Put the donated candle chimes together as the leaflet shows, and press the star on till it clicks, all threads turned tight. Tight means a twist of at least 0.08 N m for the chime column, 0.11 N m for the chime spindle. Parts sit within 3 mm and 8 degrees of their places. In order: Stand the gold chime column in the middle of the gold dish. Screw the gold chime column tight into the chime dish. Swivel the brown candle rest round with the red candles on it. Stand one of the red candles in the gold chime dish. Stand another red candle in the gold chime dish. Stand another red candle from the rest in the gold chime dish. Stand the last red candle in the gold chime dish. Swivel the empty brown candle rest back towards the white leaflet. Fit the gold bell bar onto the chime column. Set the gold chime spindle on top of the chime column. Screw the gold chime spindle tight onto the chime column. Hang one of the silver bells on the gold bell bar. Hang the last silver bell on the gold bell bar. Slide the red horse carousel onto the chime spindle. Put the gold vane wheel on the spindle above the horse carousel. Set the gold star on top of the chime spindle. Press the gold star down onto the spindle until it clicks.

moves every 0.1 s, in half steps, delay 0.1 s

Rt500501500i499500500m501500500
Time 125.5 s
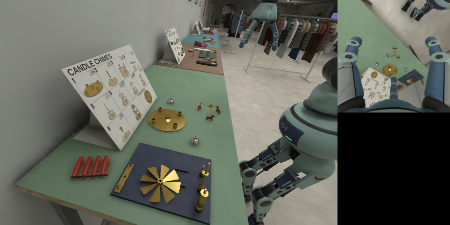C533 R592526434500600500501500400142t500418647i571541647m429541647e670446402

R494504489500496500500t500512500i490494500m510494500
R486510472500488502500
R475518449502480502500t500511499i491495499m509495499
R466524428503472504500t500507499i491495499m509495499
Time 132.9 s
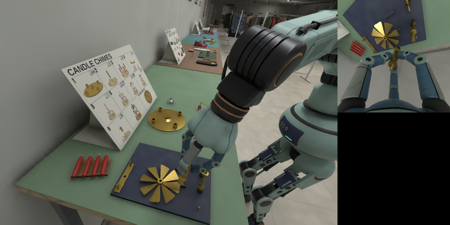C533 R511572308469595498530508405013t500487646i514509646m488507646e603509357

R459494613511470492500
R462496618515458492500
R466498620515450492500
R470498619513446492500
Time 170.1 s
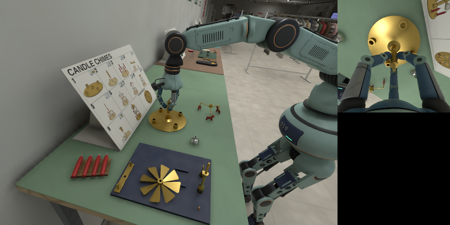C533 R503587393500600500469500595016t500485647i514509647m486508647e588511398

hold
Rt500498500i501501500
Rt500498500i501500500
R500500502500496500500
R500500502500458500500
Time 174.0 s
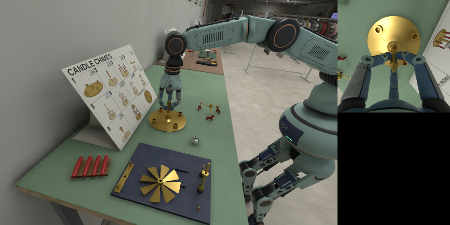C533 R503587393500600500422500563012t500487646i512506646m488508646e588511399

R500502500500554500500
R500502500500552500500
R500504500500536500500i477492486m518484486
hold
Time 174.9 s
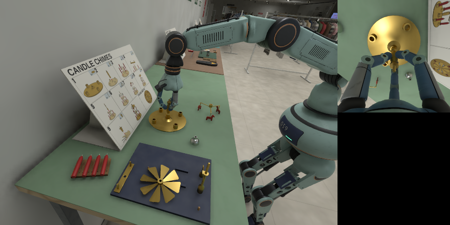C533 R503587393500600500453500588012t500487646i514505646m490509646e588511399

R500502500500516500500
R500502500500516500500i475495486m516481487
R500502500500518500500
R500502500500518500500
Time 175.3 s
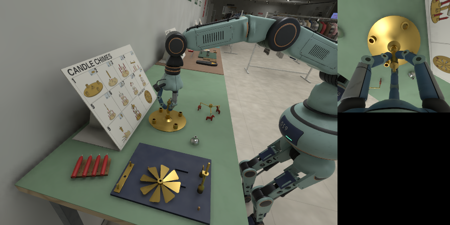C533 R503587393500600500462500593012t500487646i514505646m490509646e588511399

Ri474496486m515480487
hold
R500502500500502498500
hold
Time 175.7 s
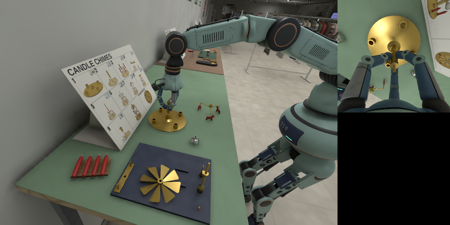C533 R503587393500600500469500595012t500487646i514505646m489509646e588511399

Rt501516491i473497485m515479486
Rt501513493i478495488m514484489
R500500500t500505498i491499497m505493497
R500498500t500499500i501500500m499500500
Rt500497500i502502500m497501500
Rt500496500i503503500m496502500
hold
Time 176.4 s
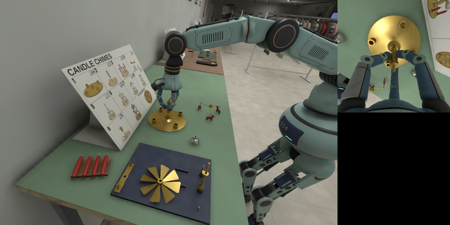C533 R503587393501600500470500595016t500484647i516505647m488510647e588511399

R500498500t500498500
Rt500498500i501501500m498500500
Ri500502500m498499500
R500498500m498499500
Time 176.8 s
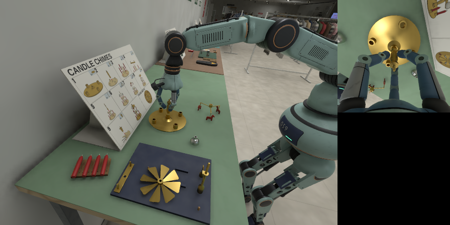C533 R503587393501600500470500595023t500481647i518508647m484511647e588511399

R500484500
R500466500i500501500
R500446500
R503432495498500500500t500495500i504503500m496502500
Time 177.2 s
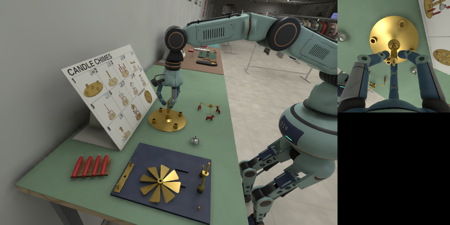C533 R503580393500600500470500595024t500480647i517510647m483510647e589509399

R527438478492506499500t500483500i514508500m485508500
R553452456484512498500t500473500i524514500m476513500
R571462444479514495500t500466500i531518500m469518500
R576470439477514493500t500463500i534520500m466519500
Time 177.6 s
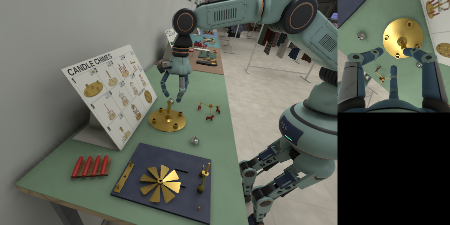C533 R511570387501600492476508597062t500460647i533519647m467519647e594497398

R569478444479514495500t500473500i528516499m472516499
R556482454483512494500t500484500i517510499
R544486466485508494500t500491499
R529490476489506495500
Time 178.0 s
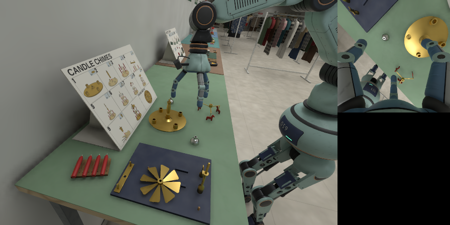C533 R526565374503597477486524596134t500426647i565538647m435537647e606479397

R514496488
Rt500500499
Rt500501500
R500500500
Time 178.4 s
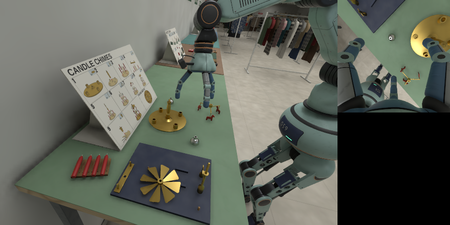C533 R528564373504597475488526596136t500424646i566538647m434538646e607478397

hold
B503502500
B508507500
B514512500
R495502497500500500500 B521517500
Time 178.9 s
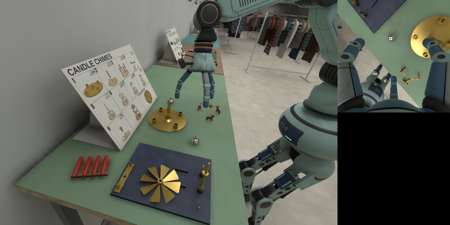C533 R527564372504597474488526596136t500424647i566538647m434538646e606478396

B527522500
R498502498 B531526500
B535529500
B539532499
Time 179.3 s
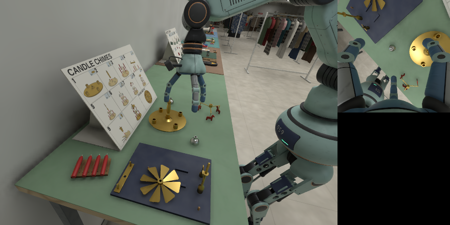C533 R516564363503597474488526596136t500424647i566538647m434538646e595477387

B542535499
B543536500
B544536500
B544536500
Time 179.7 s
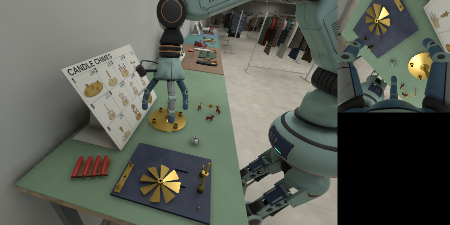C533 R496564345504597474488526596136t500424647i566538647m434538646e573477368

B544537500
B542535500
B540533499
B537530499
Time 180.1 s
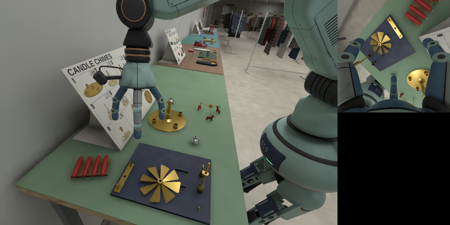C533 R477564329504597474488526596136t500424647i566538647m434538646e555477353

B532526500
B527522500
B522518500
B516513500
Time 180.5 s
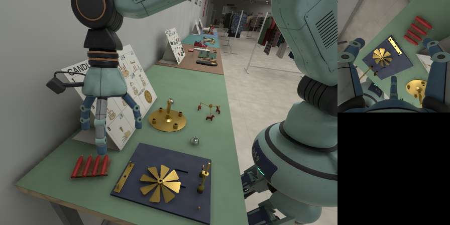C533 R464564319504597474488526596136t500424647i566538647m434538646e543477343

B510509500
hold
hold
hold
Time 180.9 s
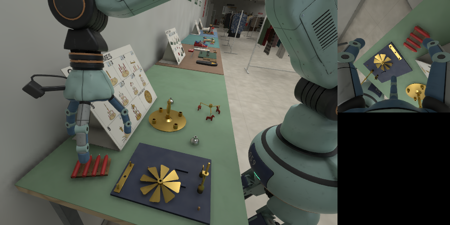C533 R460564315504597475488526596136t500424647i566538647m434538646e540477340

hold
hold
hold
hold
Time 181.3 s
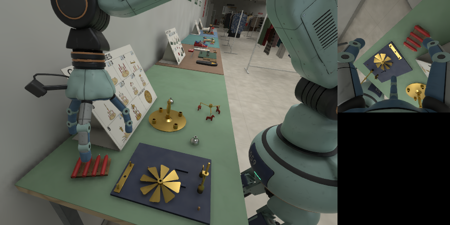C533 R461564316504597474488526596136t500424647i566538647m434538646e540477340

hold
R488518502
R476538503
R460558504500498500500
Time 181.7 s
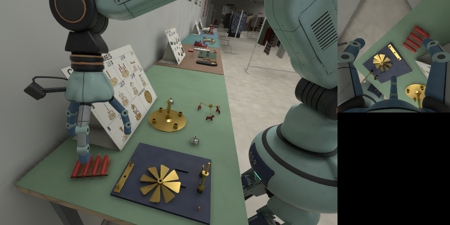C533 R459567316504597474488526596136t500424647i566538647m434538646e539479340

R452572505
R454580506
R464576505
R480562503
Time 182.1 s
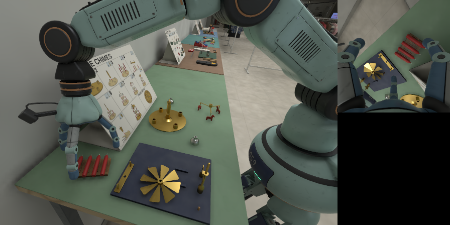C533 R450582317504597474487526596136t500424647i566538647m434538646e530492340

R494542501
R500522500
R500508500
hold
